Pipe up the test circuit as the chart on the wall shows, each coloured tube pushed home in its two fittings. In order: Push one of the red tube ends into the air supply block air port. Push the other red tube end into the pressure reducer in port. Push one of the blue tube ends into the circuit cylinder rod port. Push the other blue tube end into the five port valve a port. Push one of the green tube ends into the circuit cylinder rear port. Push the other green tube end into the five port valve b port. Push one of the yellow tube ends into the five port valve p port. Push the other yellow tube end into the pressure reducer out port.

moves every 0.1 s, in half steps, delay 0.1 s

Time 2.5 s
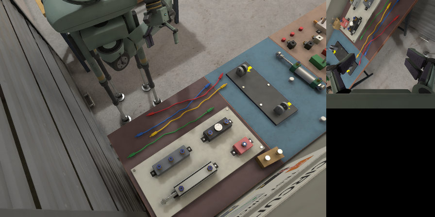C564 R484681416518583447411537527120e482707494

hold
B499502500
B496507499
B493514498
B489521497
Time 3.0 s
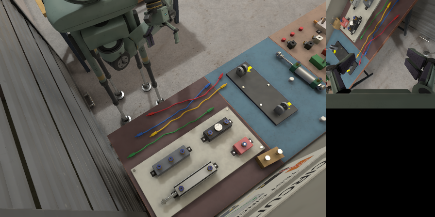C564 R485681418518583447411537527120e484707497

B485527496
B482533495
B480537495
B479540494
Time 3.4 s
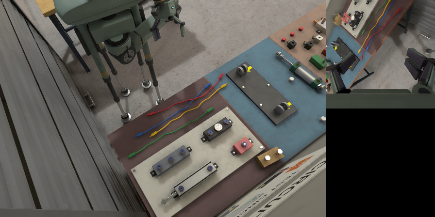C564 R494681428517583446411537528120e494707507

B478542494
B478542494
B478541494
B480539494
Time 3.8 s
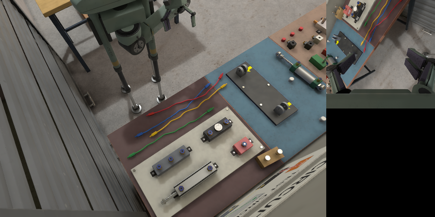C564 R505681440516583446412537530120e504707517

B481536495
B484530496
B487525496
B490519497
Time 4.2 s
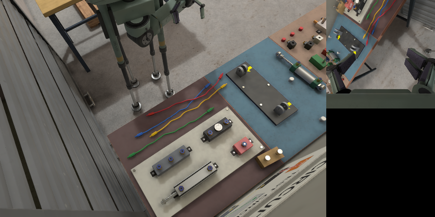C564 R515681452515583446412537531120e517707530

B493513498
hold
hold
hold
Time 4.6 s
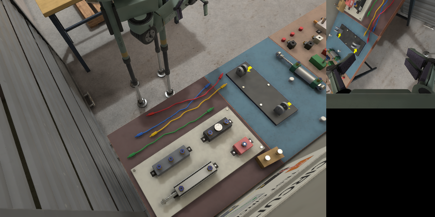C564 R517681454515583446412536531120e520707533

hold
hold
hold
R510510485506500501460e493486505
R519520468514502501460e489466507
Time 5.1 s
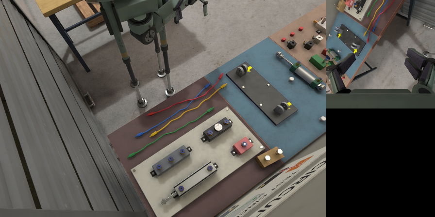C564 R517681454515583446412537531120e520707533

R533532449522502502460e487444505
R540538436526504503460e493426491
R547546426530504501460e490404483
R550550420534504501460e491386465
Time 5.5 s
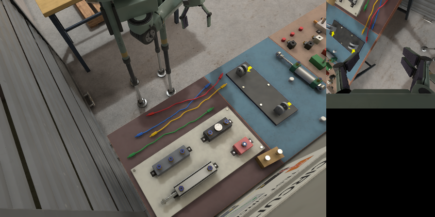C564 R525688443512591460413529539097e517691532

R552552419534502501460e512400437
R554550417534504501460e539430407
R554550417534504501460e562466383
R552548419532504501462e567490374
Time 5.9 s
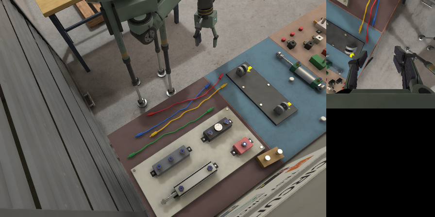C564 R536698426509598485413516547060e525676513

R548546422530504501500e558502375
R543544428530504501500e542498382
R534536443524502500500
R526524456516502498500
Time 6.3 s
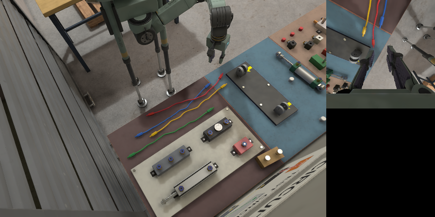C564 R546708411507600507414502551027e534675490

R514512475508502499500
hold
R500500500500500498500
hold
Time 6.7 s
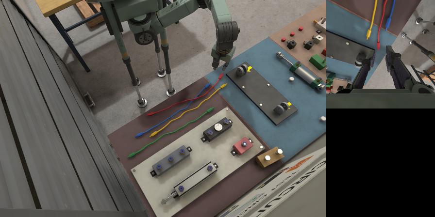C564 R548710406507599513415499552027e534675485

R500502500
R502514500
R506530501
R510546501
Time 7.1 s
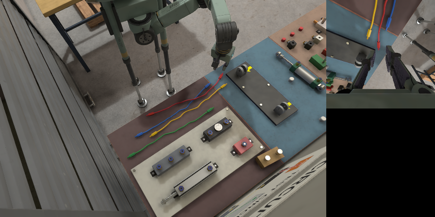C564 R549712406508599513415500552027e535676485

R514556503
R512552503
R508538503
R504518500
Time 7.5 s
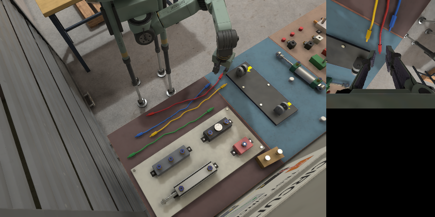C564 R551723407508599513415500552027e537681487

R502506500
R500500500
hold
R500502500
R500512500
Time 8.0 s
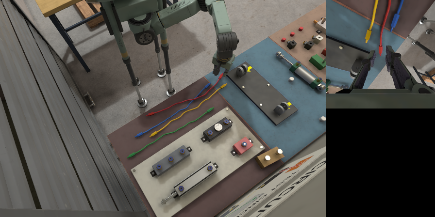C564 R551724407508599513415500552027e537682487

R500524498502500498500
R500532498504500498500
R498538498506500499500
R498536500504500498500
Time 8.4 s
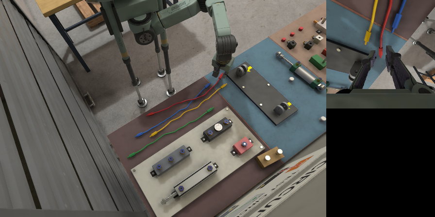C564 R551729407509599515415500552027e538684486

R500530500504502496500
R500516500
R500506498
hold
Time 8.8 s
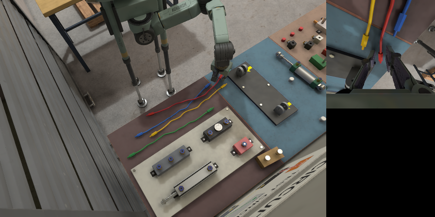C564 R551735407511598517415500553027e538685486

hold
R500500500500500500473
hold
hold
hold
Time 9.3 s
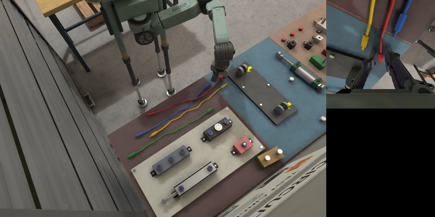C564 R551735407511598517415500553016e538685486

hold
hold
hold
hold
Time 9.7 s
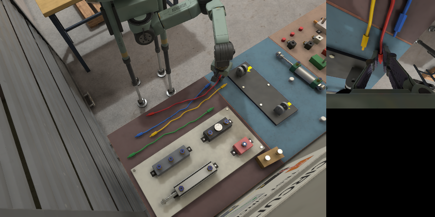C564 R551735407511598517415500553011e538685486

hold
hold
hold
hold
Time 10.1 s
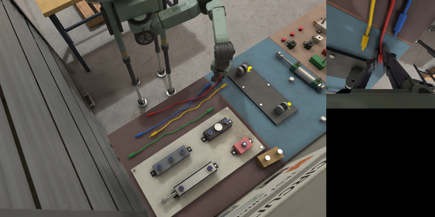C564 R551735407511598517415500553010e538685486

hold
R504480498494496501500
R510458497488494503500
R523434494480492502500
R533424491474490501500
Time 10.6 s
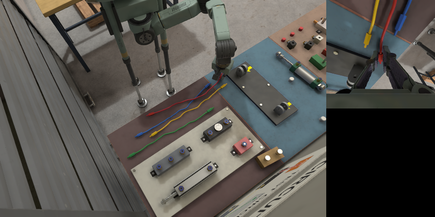C564 R553729406509599512414502550010e537683488

R554424485470486503500
R572436481467484505500
R591456477465484505500
R601472474464486502500
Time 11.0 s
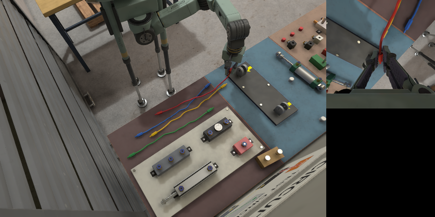C564 R565714403506599490409509540010e537684490

R605480470464486502500
R600484468464484502500
R588486460464484502500
R569490452464484502500
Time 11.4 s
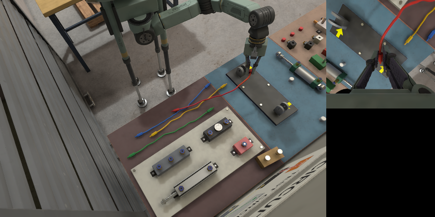C564 R586710397505594466405515527010e540690487

R550490441464484502500
R531492433464484502500
R508496420462484502500
R486498412462484502500
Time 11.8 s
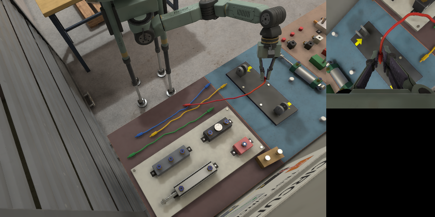C564 R596708384508582444402517512010e542697484

R465500402463484504500
R451502401465484505500
R444504398465486505500
R443504400466486503500
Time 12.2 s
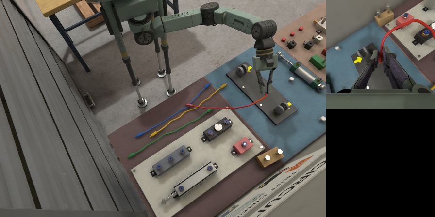C564 R590707367513568428401516497010e543703483

R444504398466486503500
R445504400465486505500
R442504398463486504500
R443502402466486503500
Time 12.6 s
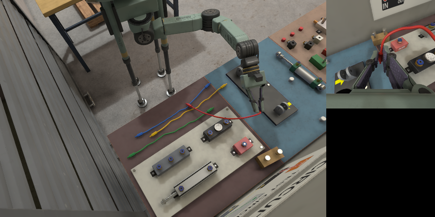C564 R578708343521547414402510482010e544712477

R443502404466488503500
R448502411470488503500e496560437
R459502430476490504500e492566437
R471500451482492502500e491552451
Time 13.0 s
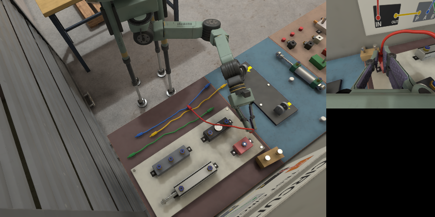C564 R567708324528527408404503472010e543722465

R482502474490496501500e494528475
R493500489
hold
R500500500500500500500
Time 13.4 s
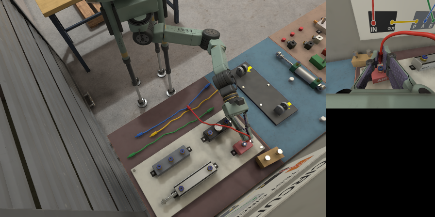C564 R564709320530522407405500469010e542726462

hold
hold
hold
R500506502500500502500
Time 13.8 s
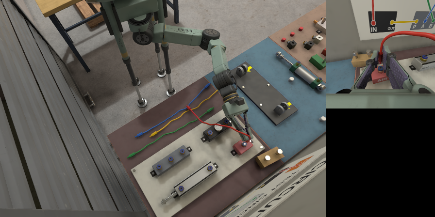C564 R564709319530521407405500469010e542726462

R500512502500500504500
R500516502498500504500
R498518500498500504500
R500516500
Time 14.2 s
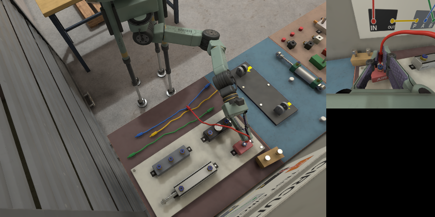C564 R564711320530521407405498469010e542729462

R500512500
R500510500
R500510500
R500510500
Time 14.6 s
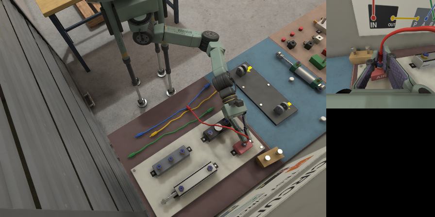C564 R564713320530521407405497469010e542730462

R500508500
R500506500
hold
hold
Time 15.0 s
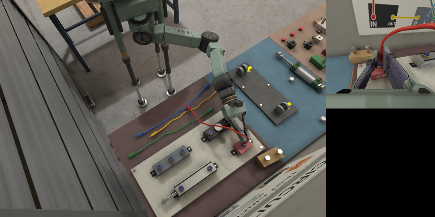C564 R564714320530520407405497469010e541732462

R500512500
R500518500
R500524500504500502500
R500528498
R502534498508500503500
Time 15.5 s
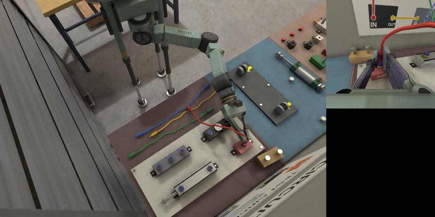C564 R564714320530519406405497469010e541733462

R502540498510500505500
R502546498512500505500
R502550496514500505500
R503550494
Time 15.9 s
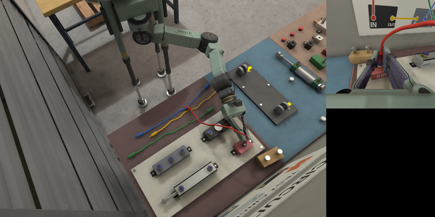C564 R563715321529518406405497470011e541734463

R505548492
hold
hold
hold
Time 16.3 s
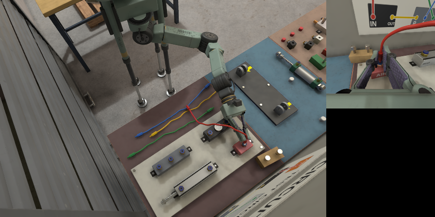C564 R563715321529519406405497470010e541734463

hold
hold
R505536490
R505524490510498505500e503484494
R505514492506498503500e502486496
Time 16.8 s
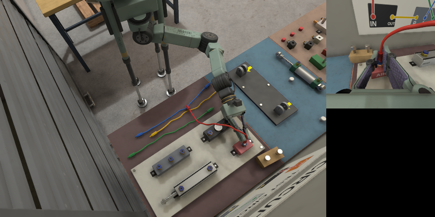C564 R563715321529520406405497470010e541732463

R503508492
R503504492502500500500
R503500494
hold
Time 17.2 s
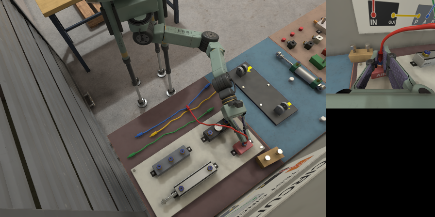C564 R564716320530522407405497469010e541731462

hold
R500496500
R500496500
R500494500
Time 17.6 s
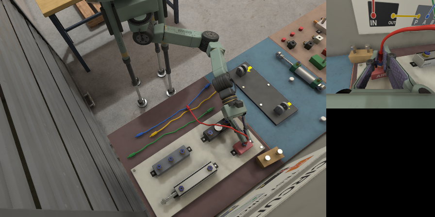C564 R564715320530522407405497469010e541731462

R500488500
R500484500
R500480500
R500480500
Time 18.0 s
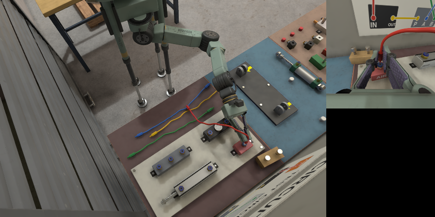C564 R564712320530522407405497469010e542729462

R500482500
R500484500
R500490500
hold
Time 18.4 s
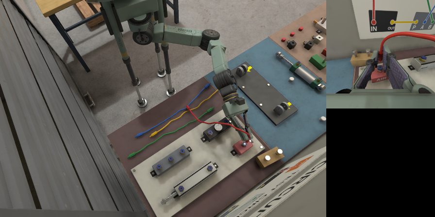C564 R564709320530522407405497469010e542727462

hold
hold
hold
R500508498
R500516496498500502500
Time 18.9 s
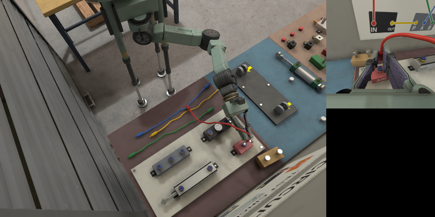C564 R564708320530522407405497469010e542726461

R500520496
R500520498
R500518498
R500516500
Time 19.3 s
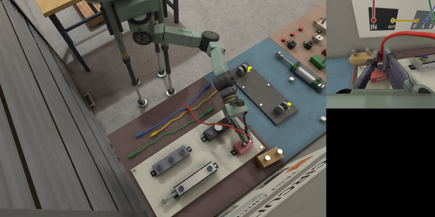C564 R564712319529521407405496469010e541730461

R500512500
R500510500
R500510500e500502502
R500510500e500502502
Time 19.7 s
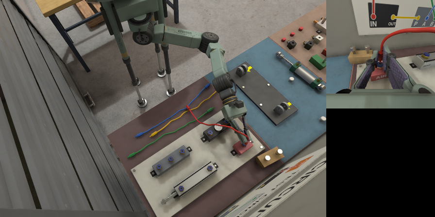C564 R564714319529521407405496469010e541732461

R500508500e500502502
Re500502502
hold
hold
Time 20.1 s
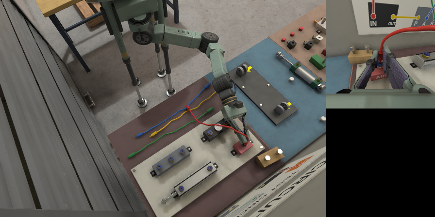C564 R564715319529520407405496469010e541732462

R500514500
R500518500
R500524500504500502500
R500530498508500503500
R500536498
